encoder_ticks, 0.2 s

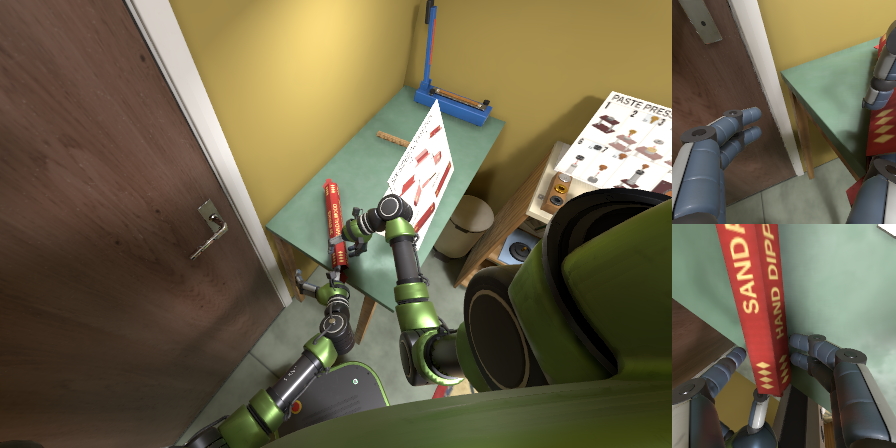R joints 15 -1 101 54 -96 98, 473 -198 858, 6 23 -97, -24 -94 -23, 49, tips 0 -51 145, 12 15 146, -12 14 146. L joints -63 -5 87 -61 -43 162, 447 -65 856, 88 35 -31, 25 -92 -30, 120, tips 0 104 126, 12 -33 147, -12 -33 147. Torso joints 668. Base. Head -20 57. Camera 94 -23 1660, 51 -19 -84, -34 -94 0
2214,2040,3197,2662,953,3167,49,0,-51,145,12,15,146,-12,14,146,1331,1986,3040,1355,1554,3890,120,0,104,126,12,-33,147,-12,-33,147,668,0,0,2048,1819,2699

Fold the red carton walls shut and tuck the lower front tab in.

2178,2044,3221,2597,952,3206,86,0,-63,145,12,43,147,-12,41,147,1329,2002,3006,1373,1521,3842,118,0,102,128,12,-33,147,-12,-32,147,667,0,0,2048,1818,2699
